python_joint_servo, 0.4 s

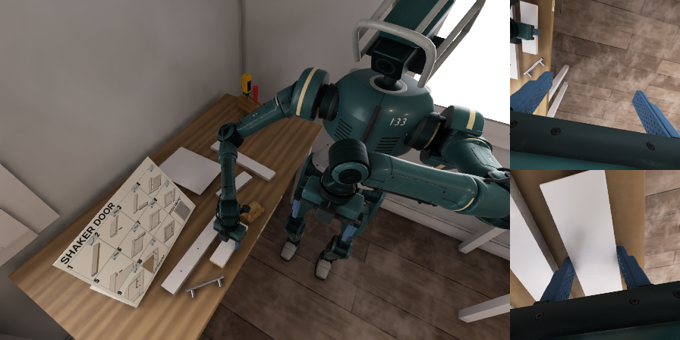R joints 38 47 -57 89 55 -78 35, 466 -293 833, 8 -1 -100, 0 100 -1, 56. L joints 108 7 -85 75 -75 101 -110, 462 -22 1217, 0 0 -100, 0 100 0, 110. Torso joints 491. Base. Camera 781 -31 1719, -58 -30 -75, -48 88 2
right.servo_j([0.669, 0.821, -0.995, 1.552, 0.952, -1.358, 0.610])
right.gripper.move(0.056)
left.servo_j([1.878, 0.124, -1.483, 1.313, -1.303, 1.766, -1.912])
left.gripper.move(0.110)
torso.move(0.491)
base.move(0.000, 0.000, 0.000)

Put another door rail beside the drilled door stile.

right.servo_j([0.650, 0.809, -1.001, 1.524, 0.935, -1.323, 0.603])
right.gripper.move(0.047)
